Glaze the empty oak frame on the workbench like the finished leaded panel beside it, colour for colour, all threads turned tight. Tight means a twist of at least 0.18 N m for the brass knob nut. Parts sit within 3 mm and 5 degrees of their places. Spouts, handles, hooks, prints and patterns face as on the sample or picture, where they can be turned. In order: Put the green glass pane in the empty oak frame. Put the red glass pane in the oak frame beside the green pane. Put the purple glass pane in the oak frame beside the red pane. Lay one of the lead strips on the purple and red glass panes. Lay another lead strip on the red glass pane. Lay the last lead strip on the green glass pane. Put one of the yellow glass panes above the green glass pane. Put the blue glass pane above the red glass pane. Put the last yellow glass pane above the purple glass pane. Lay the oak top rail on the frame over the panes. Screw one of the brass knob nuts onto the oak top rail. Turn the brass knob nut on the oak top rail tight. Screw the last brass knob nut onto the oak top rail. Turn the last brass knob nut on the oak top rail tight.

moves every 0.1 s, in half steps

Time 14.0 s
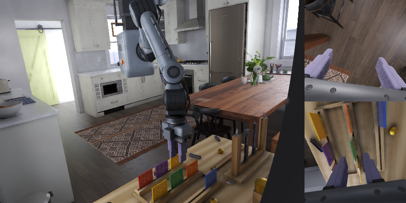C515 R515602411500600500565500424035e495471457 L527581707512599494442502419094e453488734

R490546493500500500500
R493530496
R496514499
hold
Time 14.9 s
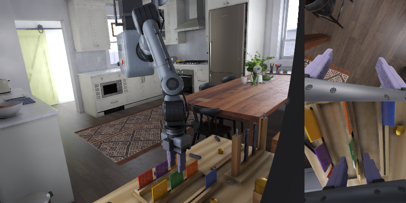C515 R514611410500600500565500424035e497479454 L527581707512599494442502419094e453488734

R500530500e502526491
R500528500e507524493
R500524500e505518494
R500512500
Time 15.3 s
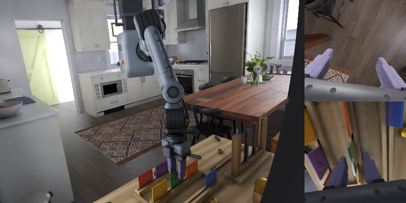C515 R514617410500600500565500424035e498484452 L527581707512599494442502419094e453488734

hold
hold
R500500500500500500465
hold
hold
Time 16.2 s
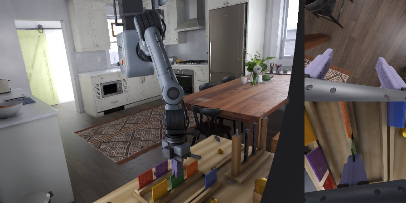C515 R514617410500600500565500424003e498484452 L527581707512599494442502419094e453488734

R500480500
R500460500
R499434499
R500414500
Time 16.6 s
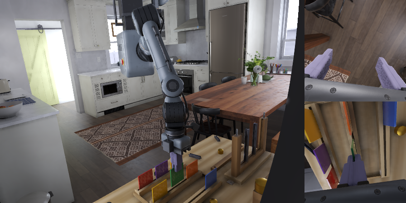C515 R514609411500600500565500424003e496477454 L527581708512599494442502419094e453488734

R504404501
R513404506e482438532
R533414514
R557426524
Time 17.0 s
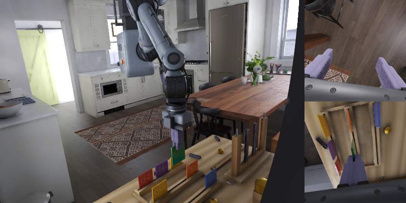C515 R517588412500600499565499424003e492463462 L527581707512599494442502419094e453488734

R577448534
R590466541
R596476543
R596478543
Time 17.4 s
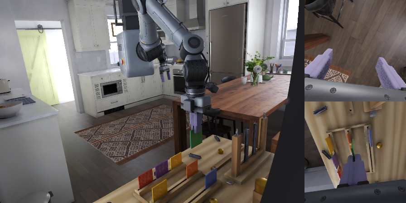C515 R536579420500600500565500424003e498458465 L527581708512599494442502419094e453488734

R596478543e530504500
R596478543
R596478543
R597478544
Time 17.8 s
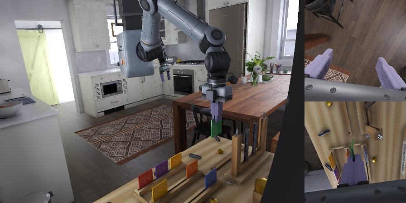C515 R557574430500600500565500424003e506458465 L527581707512599494442502419094e453488734

R596478543
R596480543
R597480542
R597480542
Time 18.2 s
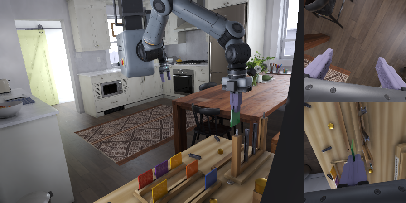C515 R579570439500600500565500424003e518461466 L527581707512599494442502419094e453488734

R597484544
R597492544
R590498541
R578504535
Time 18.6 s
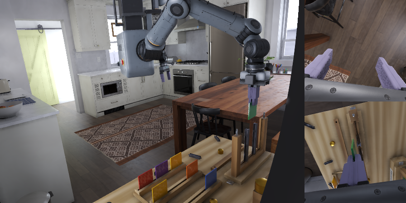C515 R599568449499600500565500424003e533464470 L527581708512599494442502419094e453488734

R552514523
R525522511
R509516502
hold
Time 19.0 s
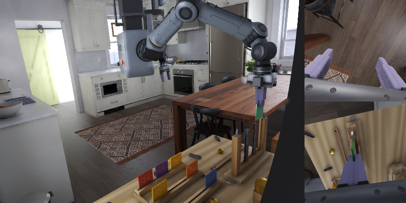C515 R607571452500600500565500424003e540468471 L527581707512599494442502419094e453488734

hold
hold
R501508501
R501516501
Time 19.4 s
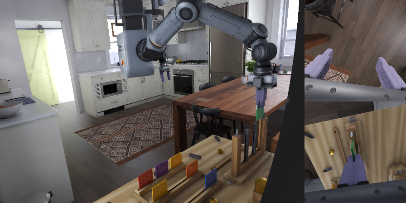C515 R607572452500600500565500424003e540468471 L527581707512599494442502419094e452488734

R500522500
R501524499
R501536499
R500550500
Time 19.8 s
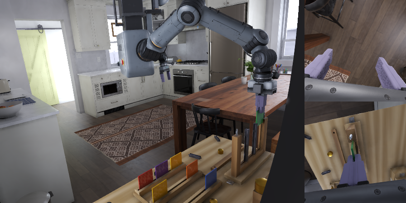C515 R607579452500600500565500424003e542471470 L527581707512599494442502419094e452488734

R500560500
R500564500
R500566500
R500564500
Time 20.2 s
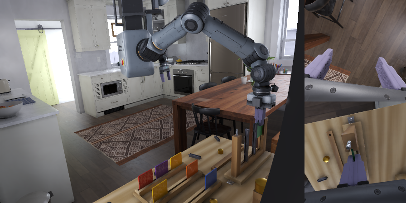C515 R607594452500600500565500424003e545479469 L527581707512599494442502419094e453488734

R500564500
R500562500
R500552500
R500540500
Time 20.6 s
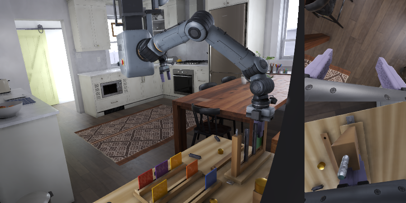C515 R607606452500600500565500424003e549487469 L527581708512599494442502419094e453488734

R500528500
R500520500
R500510500
hold
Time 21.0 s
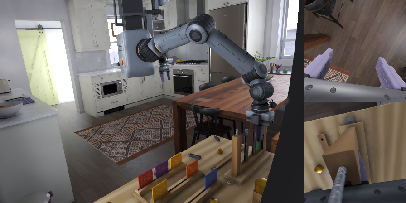C515 R607610452500600500565500424003e551490469 L527581707512599494442502419094e453488734

R501500501
hold
R500500500500500500521
hold
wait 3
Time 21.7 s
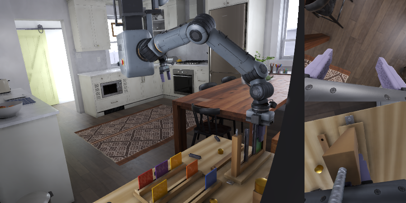C515 R607610452500600500565500424018e551490469 L527581707512599494442502419094e452488734

hold
R500498500
R500482500
R500460500
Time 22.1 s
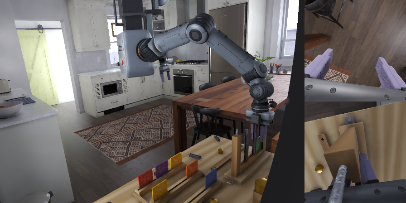C515 R607608452500600500565500424024e550489469 L527581708512599494442502419094e452488734

R500434500
R500414500e470452495
R493406496e464448495
R478412491
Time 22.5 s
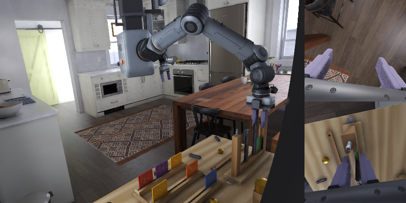C515 R607591452501600500565499424024e544479468 L527581707512599494442502419094e452488734

R447440482
R416470473
R398492470
R396498469
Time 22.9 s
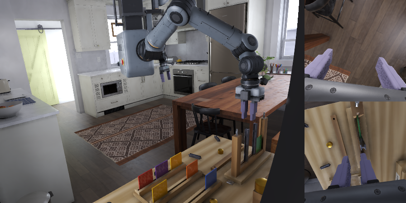C515 R590582447500600500565500424024e529470464 L527581707512599494442502419094e452488734

R398500467
R396502466
R396500466
R396500469
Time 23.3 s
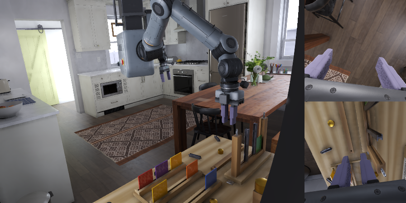C515 R568582439500600500565500424024e514462464 L527581707512599494442502419094e452488734

R396500469
R398500467
R398500467
R398500467
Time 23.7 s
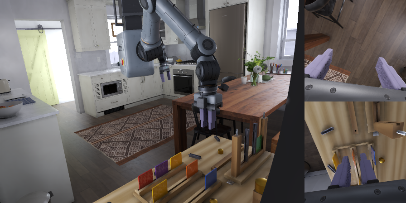C515 R545583432500600500565500424024e503457466 L527581707512599494442502419094e452488734

R398502467
R398506467
R399514469
R402524468e467512492
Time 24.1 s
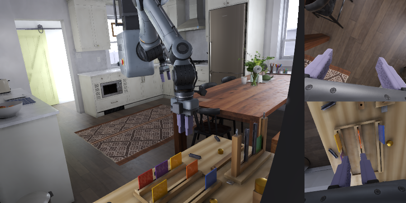C515 R522584425500600500565500424024e496455467 L527581707512599494442502419094e452488734

R405534468
R408544471
R412554475
R416560473
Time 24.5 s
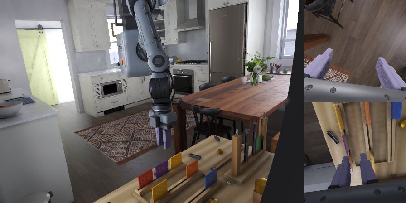C515 R502594419500600500565500424024e490461463 L527581707512599494442502419094e452488734

R424562474e480552471
R431560478e480552474
R447546484e485542481
R464528489
